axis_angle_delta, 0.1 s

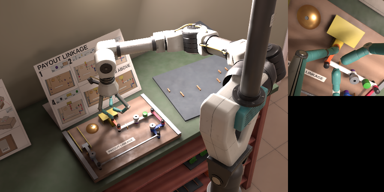R 568 -23 70, 0 1 -100, -29 -96 -1, 8, tips 0 0 201, 14 8 146, -13 8 146. Base. Camera -389 808 1395, 49 -53 -70, -76 -65 -4

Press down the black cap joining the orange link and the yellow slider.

position: -2.3 0.5 1.1; rotation: -0.28 0.70 -0.65 0.3; gripper: 1.5; thumb: 0.0 -1.1 0.4; index: 0.0 0.0 0.0; middle: 0.0 0.0 0.1
base: 0.0 0.0 0.0
